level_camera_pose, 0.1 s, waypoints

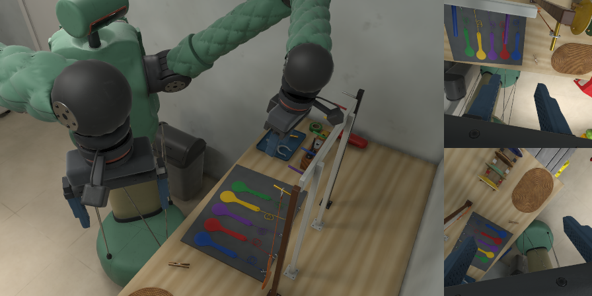R -149 449 345, 0 100 0, -95 0 -30, 110. L 125 536 593, -14 98 11, -62 0 -78, 44. Camera 1120, 0 68 73, 100 0 0
R463612336500600500405500470110 L531634398486598511438500422044

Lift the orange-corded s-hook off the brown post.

L527639386483598511446500416044
